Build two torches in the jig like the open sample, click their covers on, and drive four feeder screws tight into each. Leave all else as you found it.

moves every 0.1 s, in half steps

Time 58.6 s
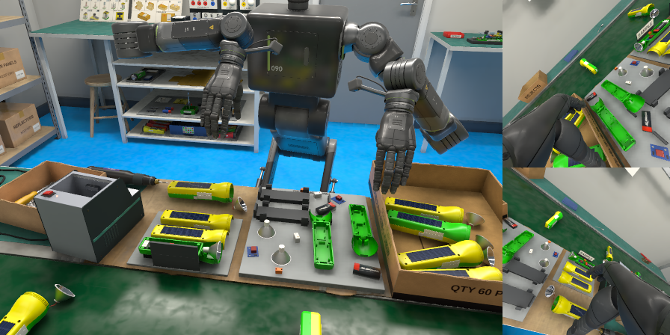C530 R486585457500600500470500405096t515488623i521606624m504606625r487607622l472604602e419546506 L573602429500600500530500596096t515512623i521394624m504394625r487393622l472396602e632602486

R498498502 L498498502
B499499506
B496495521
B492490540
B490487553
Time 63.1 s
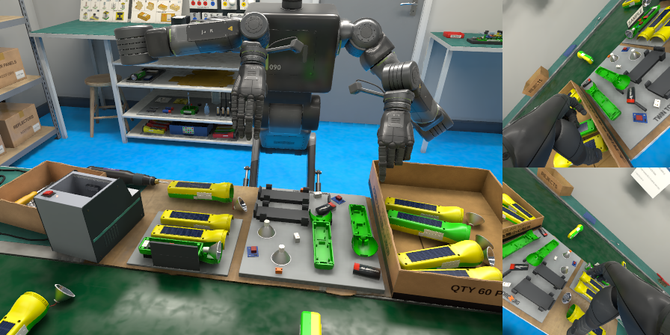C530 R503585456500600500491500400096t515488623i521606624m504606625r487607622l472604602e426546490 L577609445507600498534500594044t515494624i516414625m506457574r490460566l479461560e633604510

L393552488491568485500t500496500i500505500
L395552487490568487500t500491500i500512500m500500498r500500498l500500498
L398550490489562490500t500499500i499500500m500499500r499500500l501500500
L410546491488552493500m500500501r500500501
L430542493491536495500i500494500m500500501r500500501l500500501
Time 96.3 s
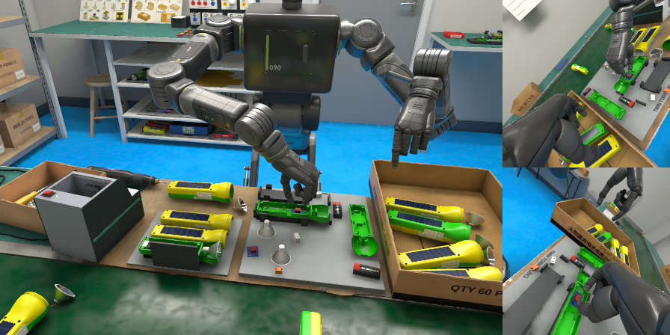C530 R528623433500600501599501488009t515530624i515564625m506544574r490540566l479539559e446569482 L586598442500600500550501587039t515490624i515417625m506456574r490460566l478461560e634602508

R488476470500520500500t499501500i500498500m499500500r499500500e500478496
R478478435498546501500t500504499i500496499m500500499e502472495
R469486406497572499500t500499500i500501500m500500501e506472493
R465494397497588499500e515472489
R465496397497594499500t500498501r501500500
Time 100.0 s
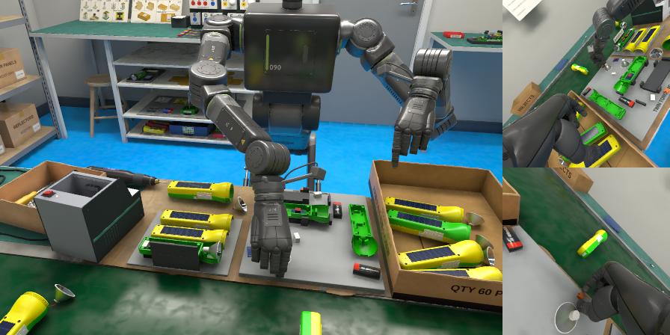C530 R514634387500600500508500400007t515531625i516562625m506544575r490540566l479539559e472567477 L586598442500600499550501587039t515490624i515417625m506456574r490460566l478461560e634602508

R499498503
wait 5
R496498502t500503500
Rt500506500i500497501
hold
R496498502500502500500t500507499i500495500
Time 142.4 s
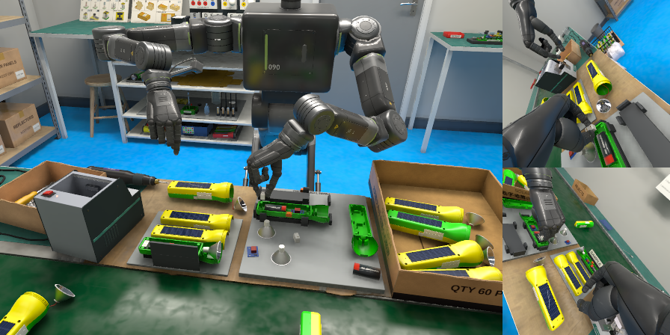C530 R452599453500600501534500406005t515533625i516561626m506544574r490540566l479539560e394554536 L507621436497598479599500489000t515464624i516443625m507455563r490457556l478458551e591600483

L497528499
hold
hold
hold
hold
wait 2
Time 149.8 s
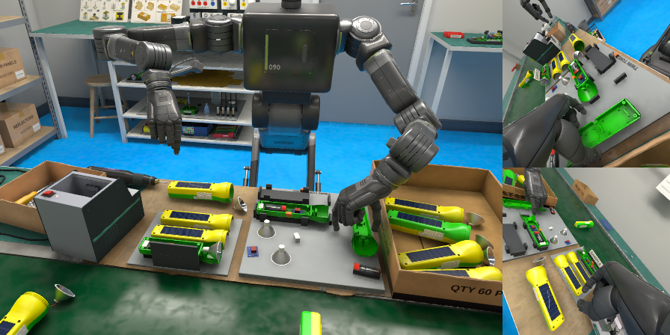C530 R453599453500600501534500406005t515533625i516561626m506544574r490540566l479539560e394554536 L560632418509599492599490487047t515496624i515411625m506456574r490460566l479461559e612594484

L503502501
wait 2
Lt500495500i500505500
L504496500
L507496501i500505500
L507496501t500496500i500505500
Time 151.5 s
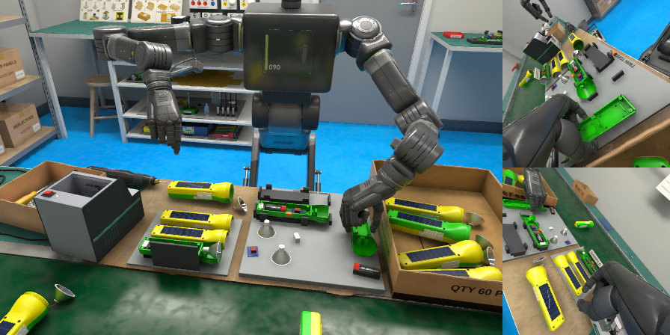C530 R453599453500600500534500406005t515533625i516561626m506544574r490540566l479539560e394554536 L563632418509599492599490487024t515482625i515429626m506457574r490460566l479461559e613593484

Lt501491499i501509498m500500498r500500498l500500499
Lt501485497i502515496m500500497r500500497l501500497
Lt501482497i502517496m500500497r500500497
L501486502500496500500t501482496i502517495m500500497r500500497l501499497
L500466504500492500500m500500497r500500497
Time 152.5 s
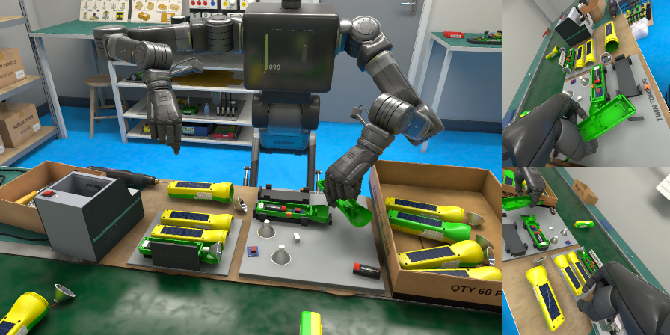C530 R453599453500600500534500406005t515533625i516561626m506544574r490540566l479539560e394554536 L552620429512599500590489541021t515480624i516431625m506456565r490460558l479460553e617597489

L442496560504408503500
L442498560504408503500m500499498r499499499l500499499
L441498563502410504500e441546515
L439502564502414504500
L440508566500422504500m500499499r500498499l500499499
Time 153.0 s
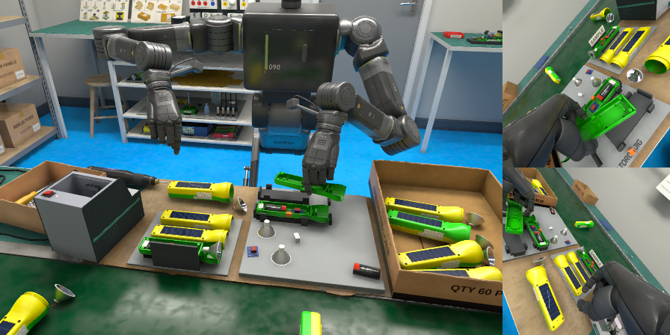C530 R452599453500600501534500406005t515533625i516561626m506544574r490540566l479539560e394554536 L536620445505599509535490593022t515480624i516431625m506455563r490458557l478459552e606608494

L452518553501442502500
L473530532501466502500
L491528513500484500500
L500516504
hold
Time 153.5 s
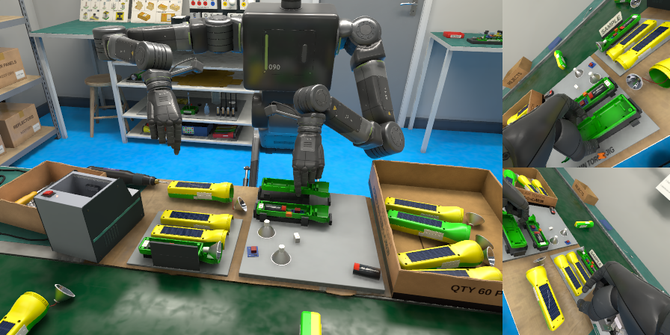C530 R453599453500600500534500406005t515533625i516561626m506544574r490540566l479539560e394554536 L531626451502600509514490599022t515480624i516431625m506455562r490457556l478458551e597614497

hold
L501498502
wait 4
L501500502
L500502504500498500500
L500504504
L502506504
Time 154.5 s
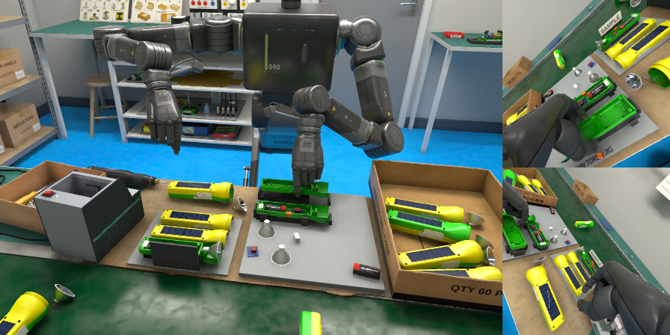C530 R452599453500600500534500406005t515533625i516561626m506544574r490540566l479539560e394554536 L530626452502600510513490599022t515480624i516431625m506455562r490457556l478458551e596615498

L502508504
L503510501
L503510501
L503510501
L501508502
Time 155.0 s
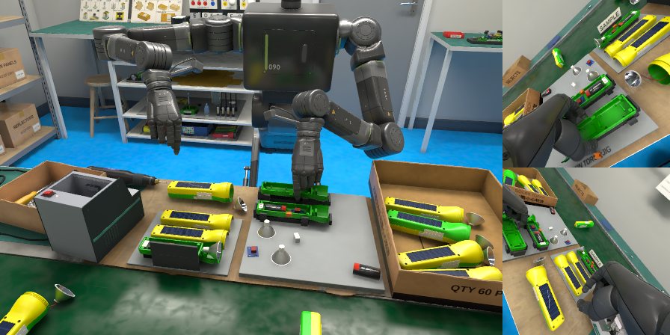C530 R453599453500600500534500406005t515533625i516561626m506544574r490540566l479539560e394554536 L531629452502600510513490599022t515480624i516431625m506455562r490457556l478458551e597615499

L501508502
L503506501
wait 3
Lt501491499i501509499
Lt500501500i500501500
Li500499500
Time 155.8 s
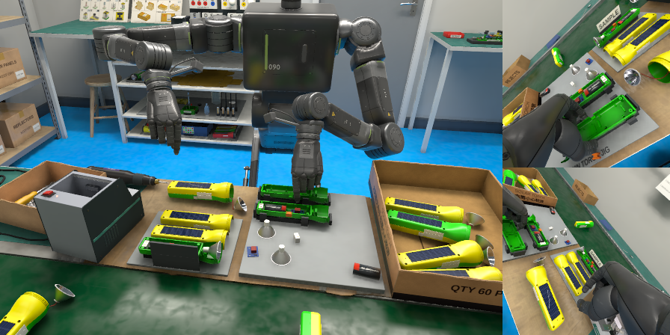C530 R452599453500600500534500406005t515533625i516561626m506544574r490540566l479539560e394554536 L531631452502600510513490599025t515482624i515430626m506455562r490457556l478458551e598616500

Lt500501500i500499500
Lt500501500i500498500
Lt500502500i500497500
Lt500505500i500493500m500501504r500502503l501502502
Lt500503500m500502507r500503504l500501502
Lt501501500m500502507r500502506l500501504
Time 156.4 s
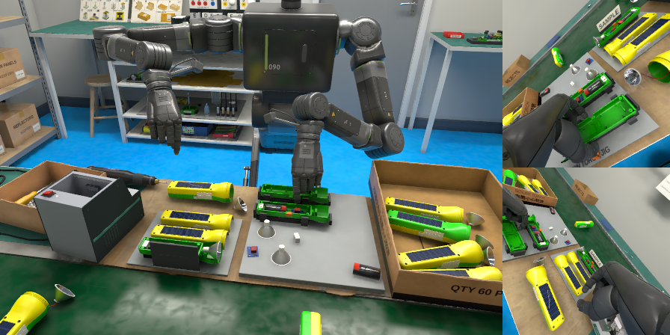C530 R453599453500600500534500406005t515533625i516561626m506544574r490540566l479539560e394554536 L531631452502600510513490599032t515486624i515422625m506456568r490459559l478459553e598616500

L501498502m500501507l500501503
L501494502t500499500m500500505l501502504
L501486502r500500502l501501503
L501476502r500500502l501501504
L501466502r500500502l500500502
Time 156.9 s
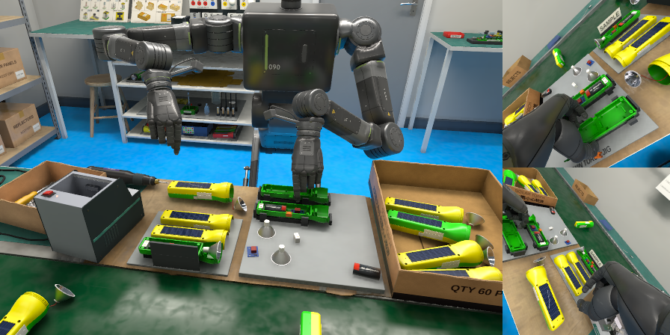C530 R453599453500600500534500406005t515533625i516561626m506544574r490540566l479539560e394554536 L531628452502600510513490599031t515485624i515422625m506457574r490460564l479461559e597615499

L501468502r500500502l500500502
hold
L503494501499500498500r500500501
hold
hold
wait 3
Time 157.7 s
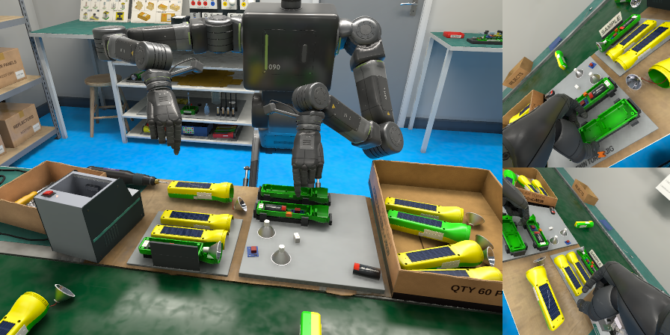C530 R453599453500600500534500406005t515533625i516561626m506544574r490540566l479539560e394554536 L531625452503600509513491599031t515485624i515422625m506457574r490460566l478461560e596614497

R515500489500502500500t500496500i499504500 L517484499500502500500
R528506474 L535470495498504501500
R552520451500506500500 L572456488496512502500
R568532433498508501500 L605452484496518502500
R579538423498512501500t500499500 L624448482495524503500
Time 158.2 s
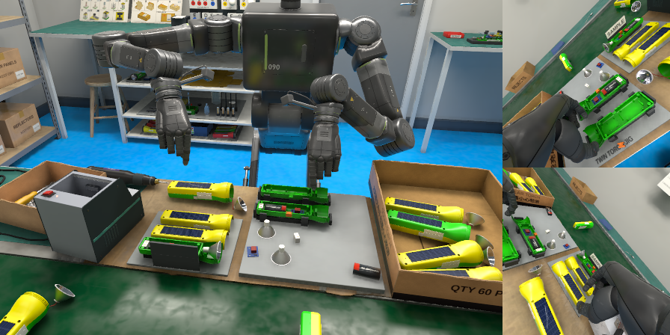C530 R461603444501600500531500405011t515529625i515565626m507544574r490540566l479539560e398557523 L543617449503600507520493598031t515485624i515421625m506457574r490460566l478461560e607611497

R579540423500514500500 L626448481495528503500
R577538424500514500500 L622446483493530503500e612456531
R576538422498514501500e573522411 L620446483493528503500
R576538422498514501500e580520416 L612450485495524503500
R576538422498514501500e586522424 L599456485497520504500
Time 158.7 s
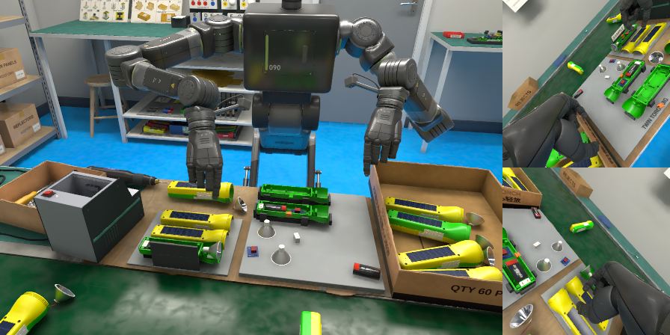C530 R481614424500600501519501402011t515528625i515565626m507544574r490540566l479539560e416563500 L574604444501600501543499590031t515485624i515421625m506457574r490460566l478461560e633601506

R576540422498514501500e593524430 L578466488499514503500
R573540426498514501500 L557476493498508501500
R567538431498512501500 L530486497
R558538440497508499500
R540538457497506499500
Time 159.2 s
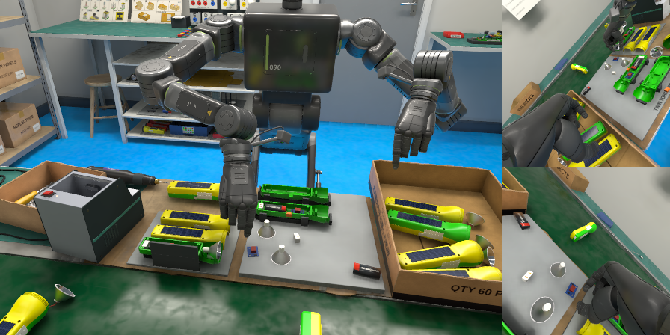C530 R499624405500600501509501400011t515528625i515565626m507544574r490540566l479539560e440569485 L587599442500600500550500587031t515485624i515421625m506457574r490460566l478461560e641596510

R521534475
R507520490
hold
hold
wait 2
R496498502
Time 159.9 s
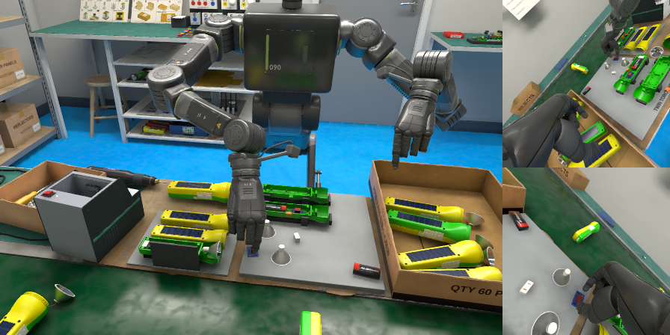C530 R502629402500600500507500400011t515528625i515565626m507544574r490540566l479539560e445572483 L587599442500600500549500587031t515485624i515421625m506457574r490460566l478461560e641596510

R495496503 L496498502
hold
hold
R498498501 L497498504
hold
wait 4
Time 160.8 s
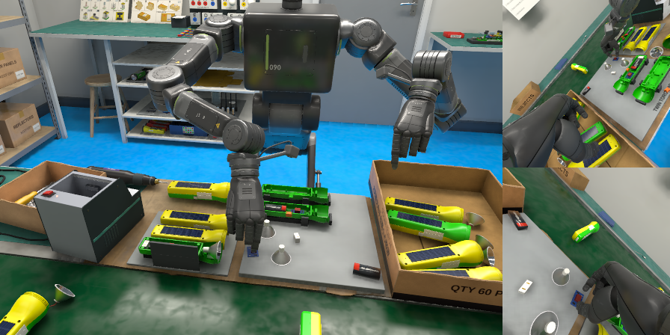C530 R502629402500600500507500400011t515528625i515565626m507544574r490540566l479539560e445572483 L586599442500600500549500587031t515485624i515421625m506457574r490460566l478461560e641596510

R499508503
R500518504
R500522504
R499516503
R498508501
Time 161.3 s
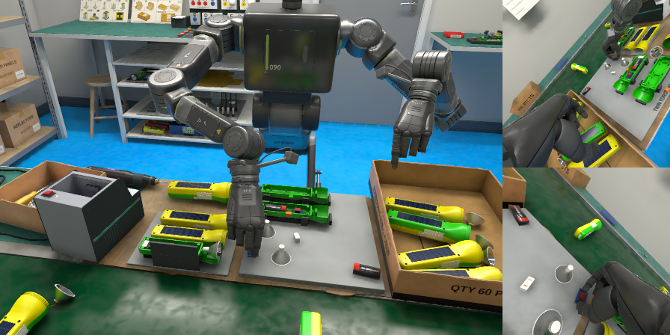C530 R502633402500600500507500400011t515528625i515565626m507544574r490540566l479539560e445574484 L586599442500600500549500587031t515485624i515421625m506457574r490460566l478461560e641596510

hold
R499498503
hold
hold
Rt500505500i500494500
Rt500506500i501493500
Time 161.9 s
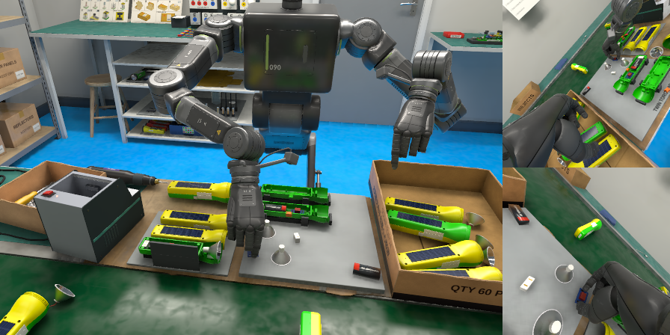C530 R502633402500600500507500400010t515529625i515565626m507544574r490540566l479539560e445574484 L586599442500600500549500587031t515485624i515421625m506457574r490460566l478461560e641596510

Rt500506500i501492500
Rt500505500i501492500
Rt501504499i501493498
Rt501508497i502489496m500500497r500500497l500500498
Rt501509496i502489495
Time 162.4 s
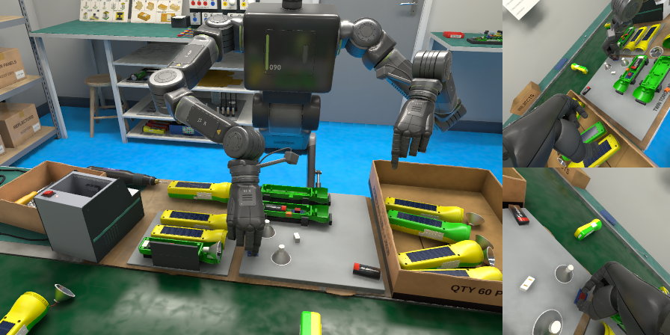C530 R502633402500600500507500400004t515533625i516560627m506544573r490540565l479539559e445574484 L586599442500600500549500587031t515485624i515421625m506457574r490460566l478461560e641596510

Rm500500497r500500497l501500497
Rt500509497m500500497r500500497
Rm500500497r500500497l501501498
Rt500509498m500500497r500500497l500500498
hold
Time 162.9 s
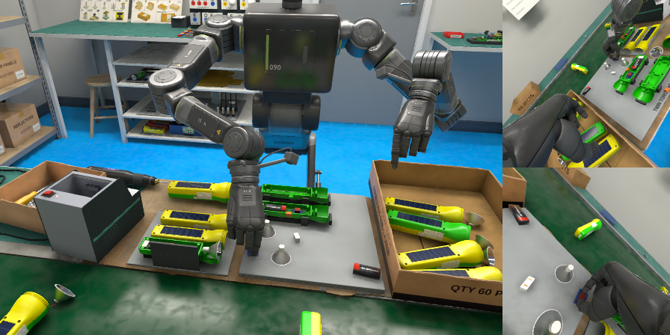C530 R502633402500600500507500400004t516533624i516560626m507544568r490540561l479540555e445574484 L586599442500600500549500587031t515485624i515421625m506457574r490460566l478461560e641596510

R499482503500498500500m500500497r500501497l500500498
R500460504500494500500e491474495
R515436526500476500500m500500497r500501498l500501498
R529428557500454500500 L499496503
R547444586500434500500m500501498r500501498l500501498
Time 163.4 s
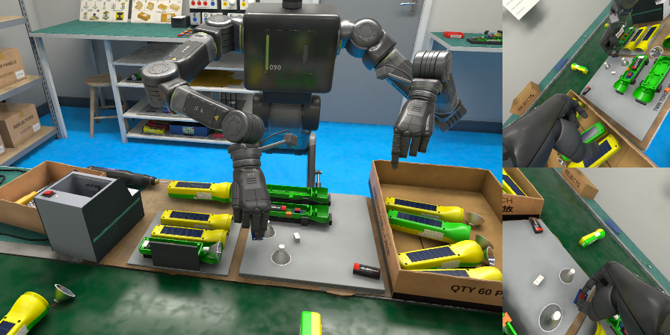C530 R505623407500600500523500403005t516532624i516560626m507544564r490541558l478540552e440568484 L586599442500600500549500587031t515485624i515421625m506457574r490460566l478461560e641596510

R553470599500422500500
R559490607502412499500
R561498606502410499500m500500499r499502499l500501499e481500511
R562500608501412497500e493500503
R563500610501414497500
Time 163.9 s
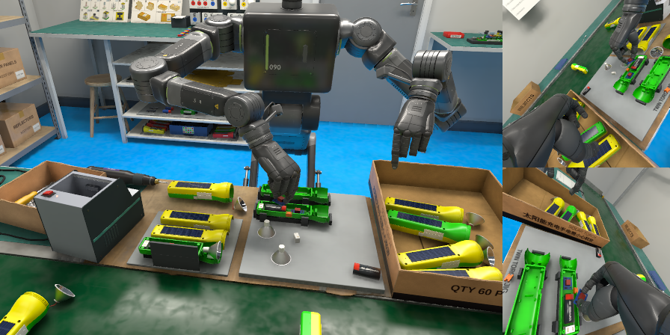C530 R520620433500600500582500443005t516532624i516560626m507545563r490543556l478542551e433567488 L586599442500600500549500587031t515485624i515421625m506457574r490460566l478461560e641596510

R557504603502426499500
R551508591500442500500
R538520566500462500500
R520532537502480499500
R505526515502492499500
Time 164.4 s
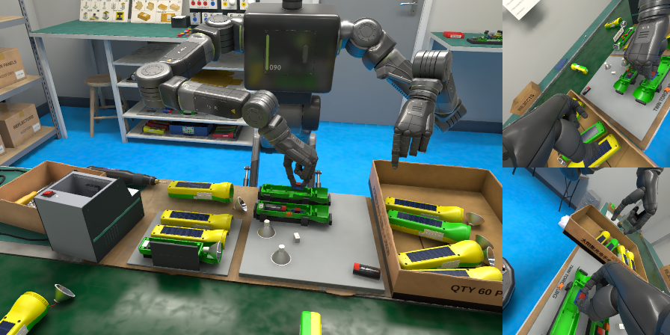C530 R531624452499600500599501485005t516532624i516560626m507545563r490543556l478542550e437572487 L587599442500600500549500587031t515485624i515421625m506457574r490460566l478461560e641596510

R498512505
R498500501
hold
hold
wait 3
R500498500502496499500
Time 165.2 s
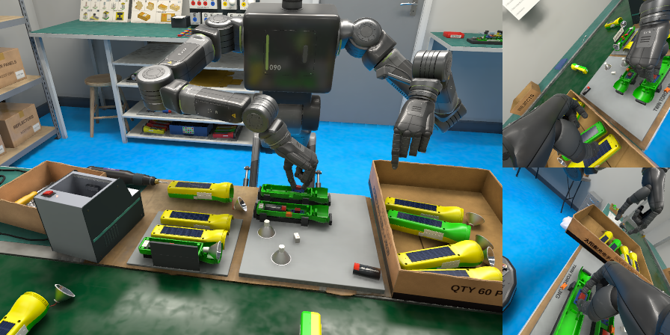C530 R531625453500600500599500486005t516532624i516560626m507545563r490543556l478542550e437573487 L586599442500600500549500587031t515485624i515421625m506457574r490460566l478461560e641596510

R502498499507488501500
R504500498510486502500
R503500501
R501502502
R499506503
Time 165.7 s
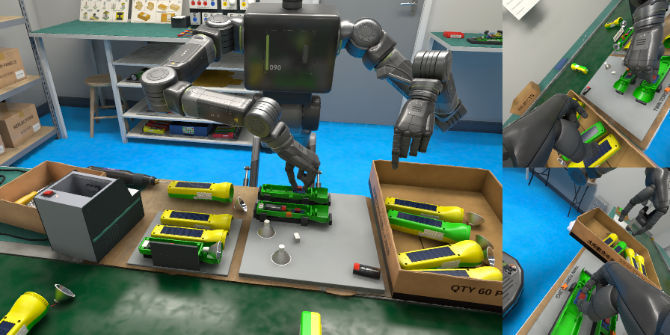C530 R532626452499600505600502493005t516532624i516560626m507545563r490543556l478542550e440573486 L587599442500600500549500587031t515485624i515421625m506457574r490460566l478461560e641596510

R498508501
R498508501
R498508501
R499510503
R499508503
